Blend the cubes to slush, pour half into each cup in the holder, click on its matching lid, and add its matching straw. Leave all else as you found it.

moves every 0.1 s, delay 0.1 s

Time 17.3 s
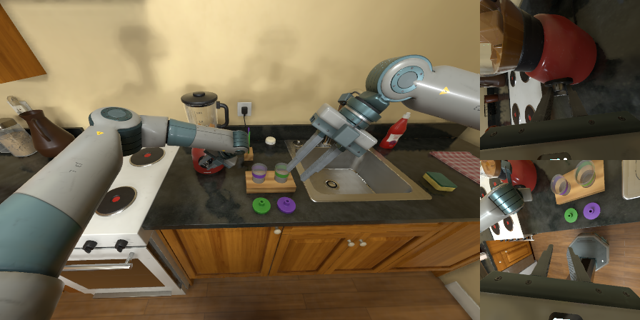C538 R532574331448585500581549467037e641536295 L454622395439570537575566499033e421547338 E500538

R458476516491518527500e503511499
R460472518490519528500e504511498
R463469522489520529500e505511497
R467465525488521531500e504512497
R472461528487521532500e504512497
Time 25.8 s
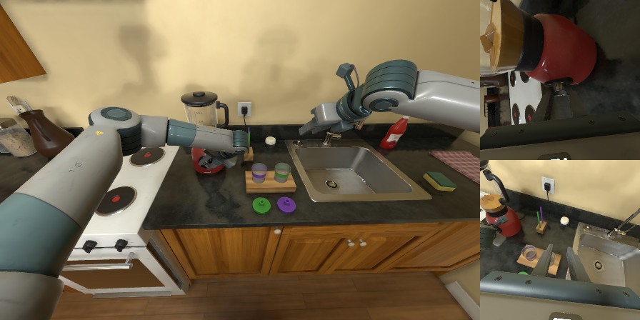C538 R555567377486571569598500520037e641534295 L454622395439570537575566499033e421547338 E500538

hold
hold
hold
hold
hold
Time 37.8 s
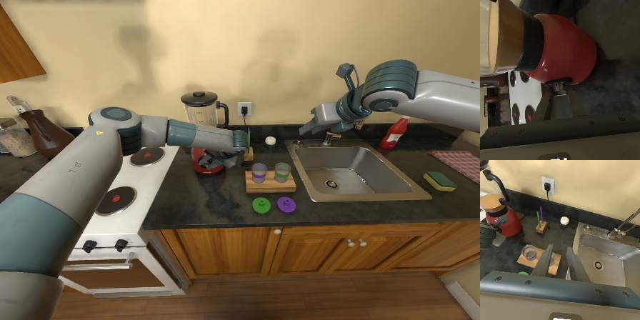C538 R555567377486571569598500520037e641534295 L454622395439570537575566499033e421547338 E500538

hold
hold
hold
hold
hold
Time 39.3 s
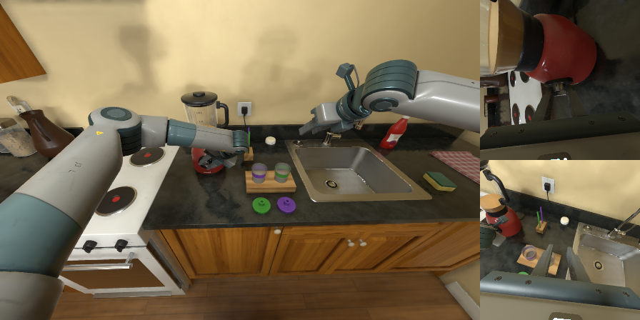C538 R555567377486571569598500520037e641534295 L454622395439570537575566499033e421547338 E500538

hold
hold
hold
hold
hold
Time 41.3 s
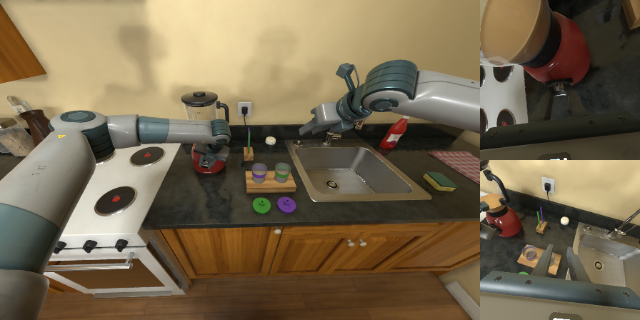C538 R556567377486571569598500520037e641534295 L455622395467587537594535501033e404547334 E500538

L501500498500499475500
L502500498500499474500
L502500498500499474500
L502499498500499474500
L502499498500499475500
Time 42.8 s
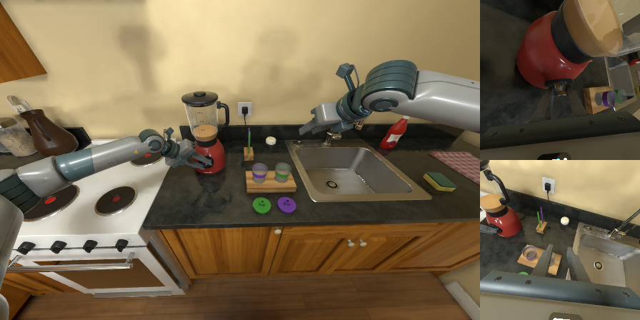C538 R556567377486571569598500520037e641534295 L458622396557571540576436506033e362571307 E500538

L503498498501499475500
L503497498501499475500
L503497498501498475500
L503497498501498475500
L503497498501498475500
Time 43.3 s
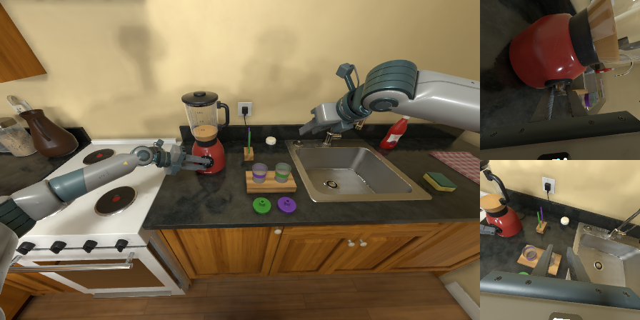C538 R556567377486571569598500520037e642534295 L458621395578547542549413506033e357584298 E500538

R500498498 L503497499501498477500
L502497499501498480500
L502497499500498485500
L502497499500498490500
hold
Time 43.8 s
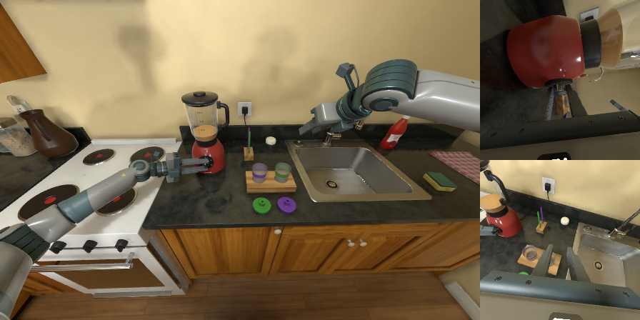C538 R556567377486571569598500520037e641534295 L458620396587523544522403506033e360601291 E500538

L501498499500499497500
hold
hold
hold
hold
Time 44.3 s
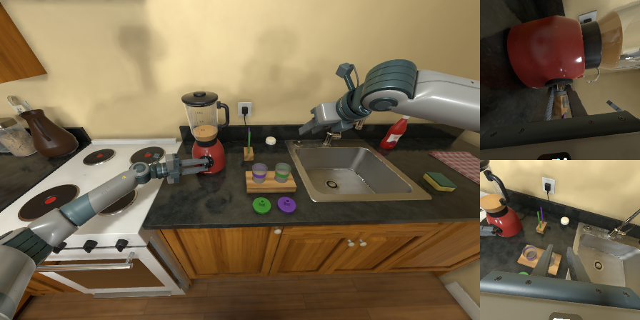C538 R555567377486571569598500520037e641534295 L458620396587520544519402506033e360604290 E500538

L501498499500500499517
hold
hold
hold
R498500500 L498499497
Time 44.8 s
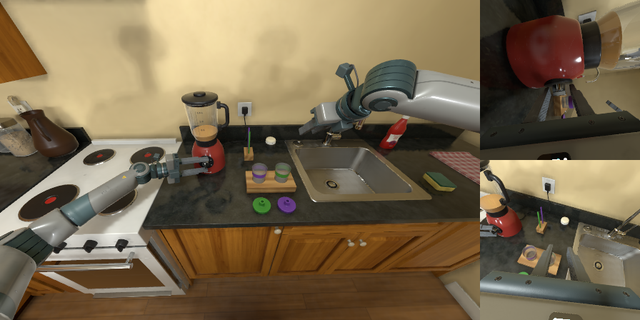C538 R555567377486571569598500520037e641534295 L458620396587520544519402506050e360604290 E500538

R493500502502500500500 L494497495
R483500507505501501500 L486492493501500501500
R470501513509502501500 L477485491502500503500
R456502520513503502500 L469474492503499505526
R445503526517504502500 L465461494505499507500
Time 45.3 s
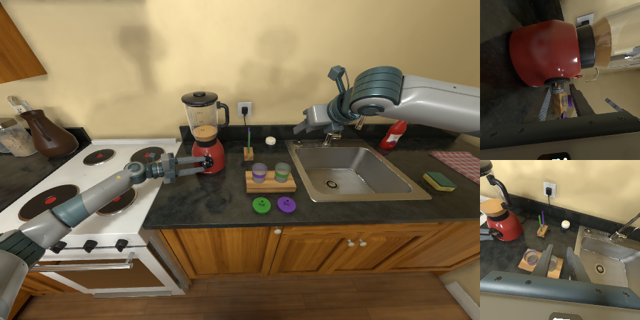C538 R550567380486567573598500519037e638534299 L454618394587520545520402505050e358603288 E500538

R438503529519504502500e449511552 L464450497506499510500
R435503530521504502500e443514553 L465442501508499512500
R434502529521504503500e438516551 L466438503508498513500
R434503529521504503500 L468436504509498513500
R434502528521504503500 L469435505509498514500
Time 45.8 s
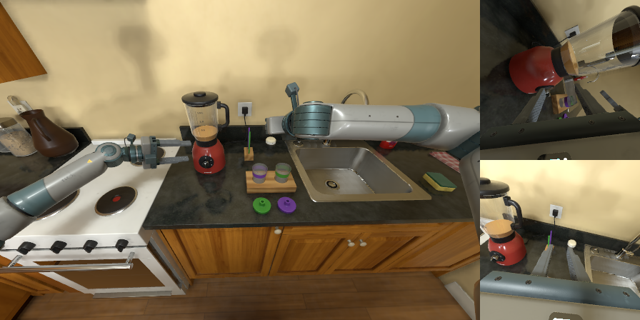C538 R525569392490545589599498513037e619538318 L440598394583528549534406497076e349588284 E500538

R434502528521504503500e429527540 L470435506510498515500
R435503528521504502500e425529535 L472435506510498516500
R435502528521504502500e426527529 L474434507511498517500
R439502526521504502500e427528523 L477434507512498518500e500463510
R444501523519503502500e433527518 L480435509513498519500
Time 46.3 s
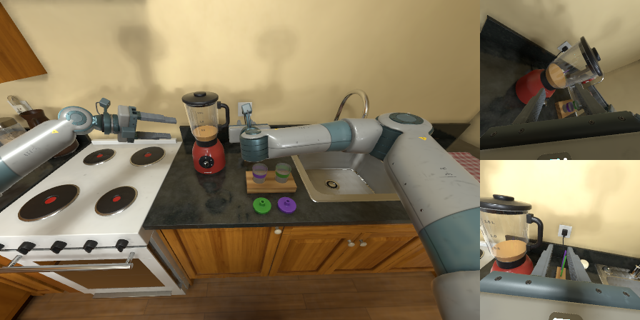C538 R499570404494519598600499506037e591548334 L428572397574538555553417486076e345571284 E500538

R455501519516502502500e444520512 L486438509513498519500
R468501513511502501500e458515507 L492444509513497520500
R481500508507501501500 L500451510514497520500
L507456510514497521500
L515464511514497521500
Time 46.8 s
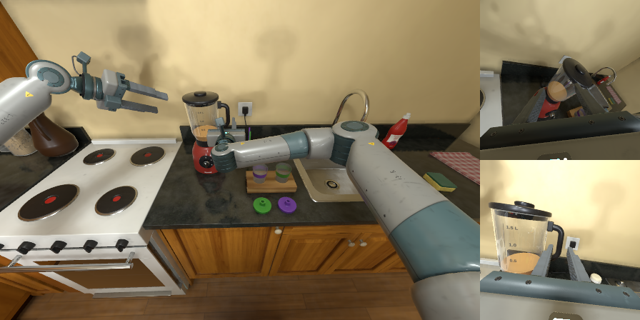C538 R484571411497501600600500503037e570556339 L424550401561545565574438474076e347558289 E500538

L522471511514497521500
R501499499 L528478511514497520500
L534484511514497520500
L540489511514497520500
L545494511514497520500
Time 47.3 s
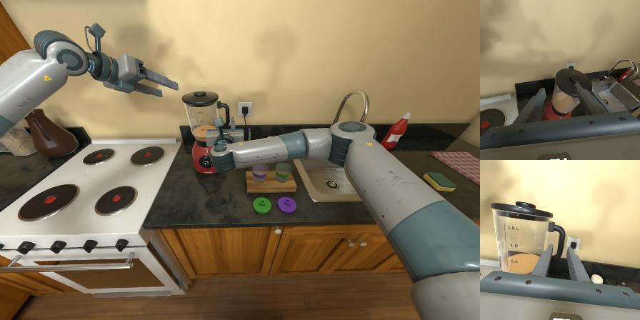C538 R483571411497500600600500503037e569556339 L433540406545547576589467469076e353550298 E500538

L547497511513498519500
L546500510512498518500
L538500507510498515500
L527501504508498511500
L517500502505499507500
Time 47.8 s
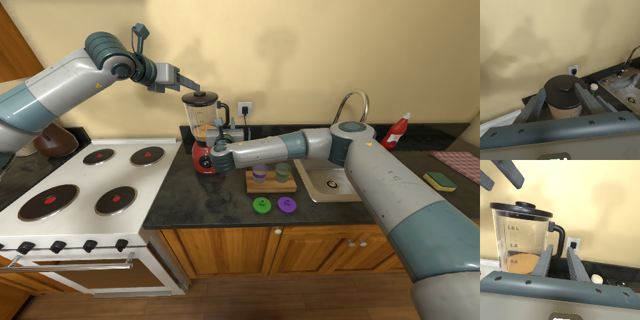C538 R483571411497500600600500503037e568556339 L449540410531544585595495468076e364546310 E500538

hold
L505499499
L504499499
hold
hold
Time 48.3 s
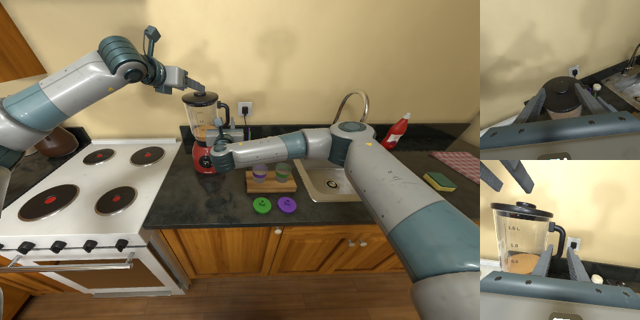C538 R482571411497500600600500503037e568556339 L453540411528542586595500469076e367545313 E500538

hold
hold
hold
hold
R502499499
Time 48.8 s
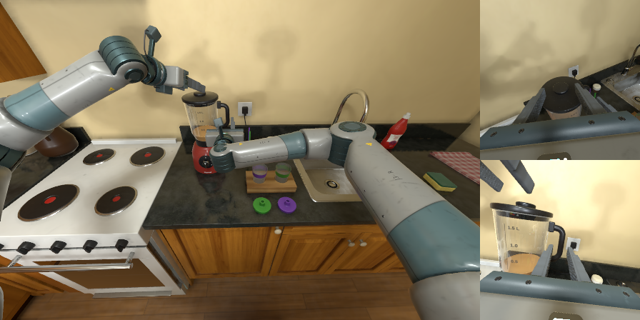C538 R483571411497500600600500503037e568556339 L453540411528542586595500469076e367545313 E500538

R504499499
L502498498
R503499499
hold
hold
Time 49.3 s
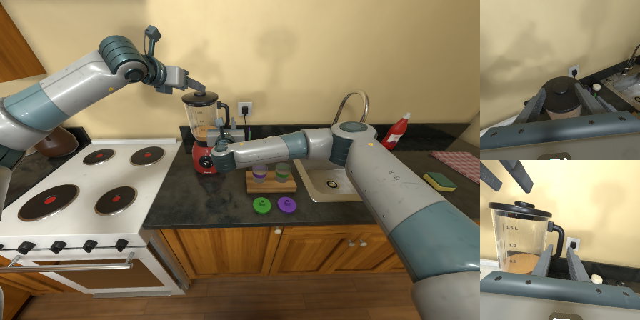C538 R483571411497500600600500503037e569556339 L453540411528542586595500469076e367545313 E500538

R501499501 L502500501
R501499504 L503502505
R501499510 L506506511
R501499515 L508508517
R500499521e494500501 L509510520
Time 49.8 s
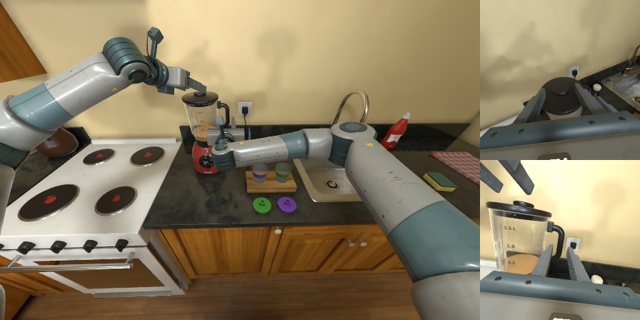C538 R483571413497500600600500503037e569556339 L454541413528542586595500469076e368545314 E500538

R501499526e494500501 L509510521e513505511
R500499526e492499501 L508509517
R501498523500501500500 L506505512
R501499516 L504503506
R501498510
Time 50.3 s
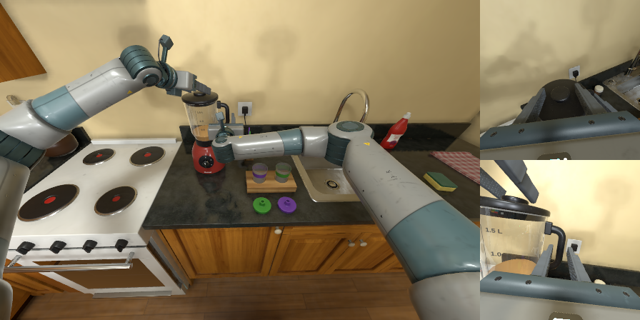C538 R483572423498500600600500502037e567556339 L456545421528542586595500469076e372547317 E500538

R501498505
hold
hold
R501499499501500500464 L502499498500500500460
L502499498500500500460
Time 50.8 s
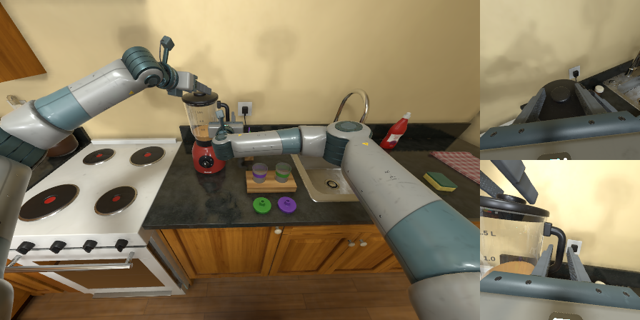C538 R483571426498500600600500502037e566556339 L457545421528542586595500469076e373547318 E500538

L502499498500500500460
R502499499500500500500 L501498499500500500490
L501498499500500500490
L501498499500500500490
hold
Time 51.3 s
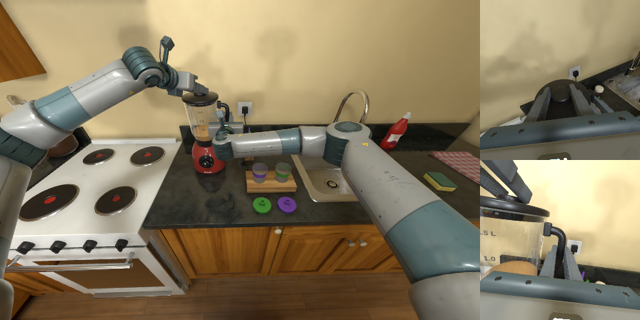C538 R483571426498500600600500502018e566556339 L457545421528542586595500469050e373547318 E500538

hold
hold
hold
L502496498
L502493498
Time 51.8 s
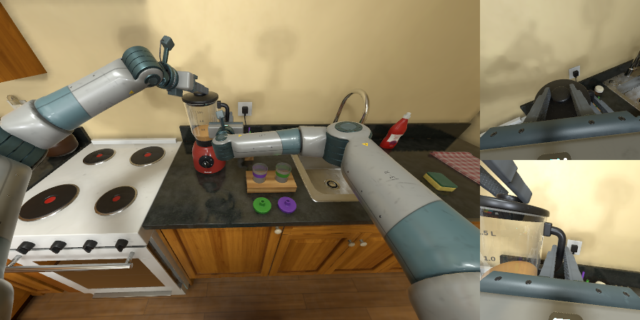C538 R483571426498500600600500502018e566556339 L457545421528542586595500469050e373547318 E500538

L500488498
L497482498
L490476498
R501498499 L481471498
R502495498 L468471498
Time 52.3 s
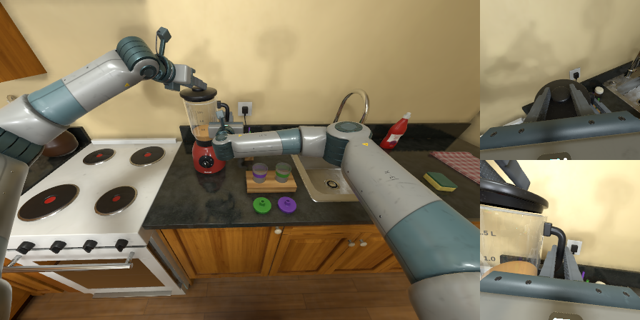C538 R483571426498500600600500502018e566556339 L455539421528542586595500469050e373545317 E500538

R502490498 L457475497
R507482498500500499500 L447481497
R512474498e512484499 L442487496e482501486
R523466498501499500500e523480497 L445492496e474503476
R533461497502499501500e532479495 L452495496
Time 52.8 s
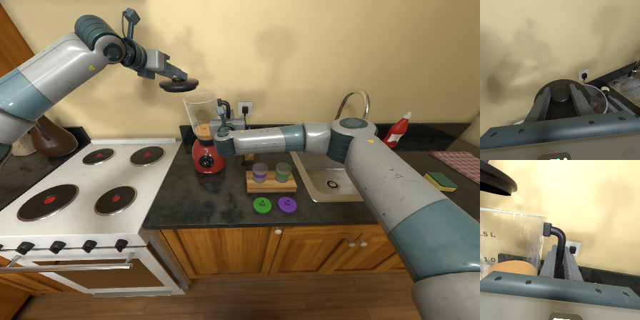C538 R485568425498501600600496502018e568554338 L436532420528543586595500469050e365542310 E500538

R543459497502499501500e541480492 L464497496
R550459497503498499500e549478488 L476497496
R554463496503498498500e552479485 L488499497
R557467496503497496500e557483481 L494498498
R558473494503496494500e557486478
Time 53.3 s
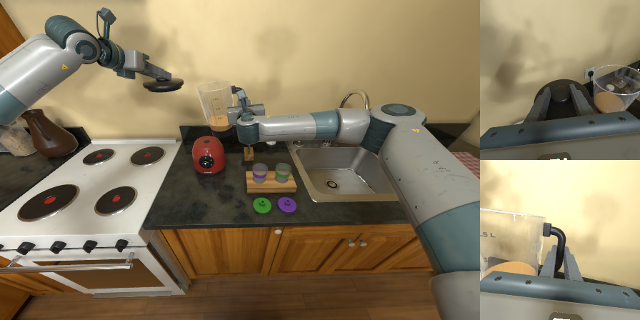C538 R502554425494499600599490505018e585544335 L423532420529542586595500468050e358543303 E500538

R560479492504495492500e559489474
R560485491505495489500e561492470
R561491490505494487500e560496467
R559499489505493486500e557500465
R557505488506493485500e556505463
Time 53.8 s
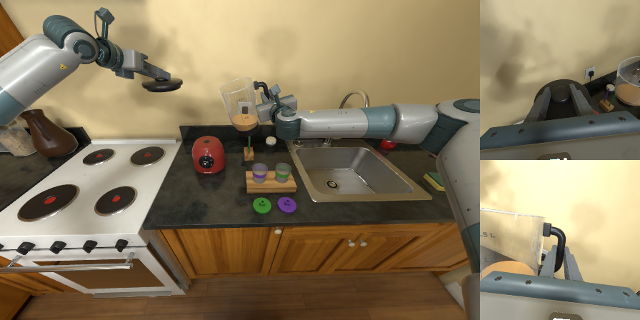C538 R525548422486496599595472512018e610538324 L423532420529542586595500469050e357543302 E500538

R554512487506492484500e552509462
R551516487506492483500e548513462
R548520487506492483500e543515463
R545522487505492483500e537516465
R543524486505492482500e533517466
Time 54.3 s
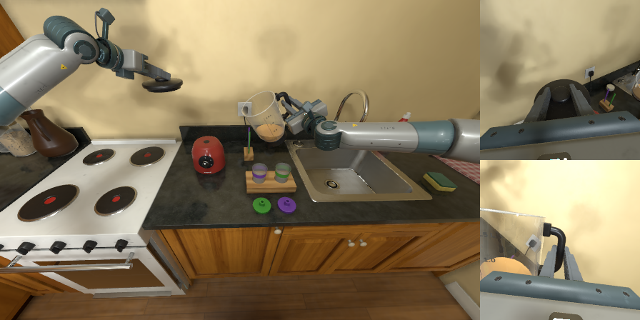C538 R546555418473494596583448520018e631540308 L423532420528542586595500469050e357543303 E500538

R541525486506492482500e531518466
R540527486506492482500
R539528487506492482500
R540529487505492482500
R539528486506492482500
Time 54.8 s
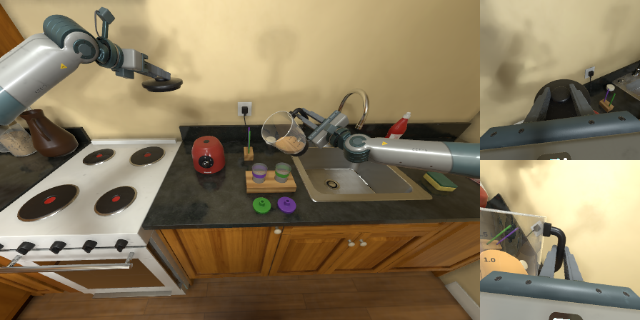C538 R562566413460495592563426524018e644546293 L423531420528542586595500469050e357543303 E500538

R536526487505493483500e518523472
R532523488505494485500e513522477 Le502499502
R523516491504496488500
R515510494503497492500
R507503496
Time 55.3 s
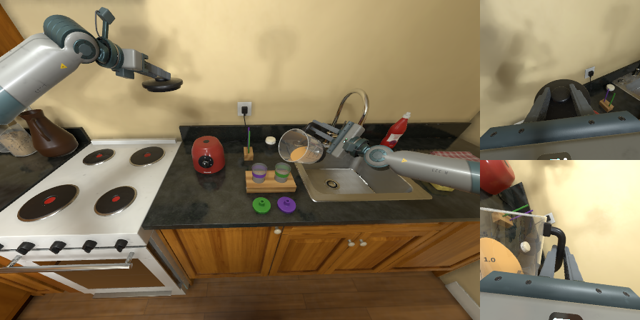C538 R575577410452500588543413523018e652555281 L423531420528543586595500469050e357542303 E500538

R503499497
R501498497
hold
hold
R499496498
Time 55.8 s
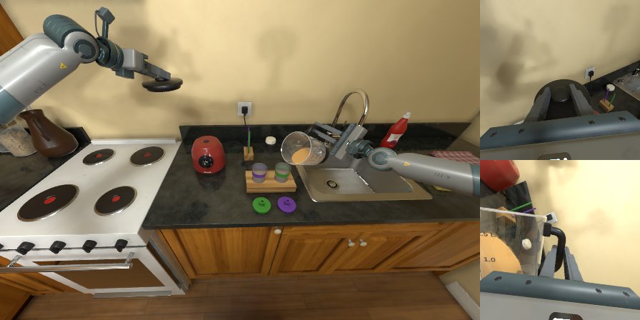C538 R576578409451500587541412523018e653557279 L423531420528543586595500469050e357542303 E500538

hold
hold
hold
hold
R498496498
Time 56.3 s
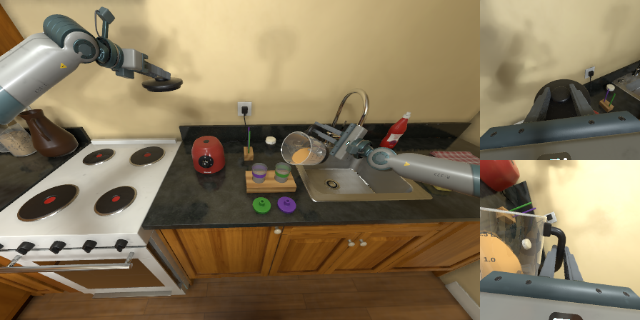C538 R577578409451500587541412523018e653557279 L423531420528543586595500469050e357542303 E500538

R497495497 L498498497
hold
R497495497
hold
hold
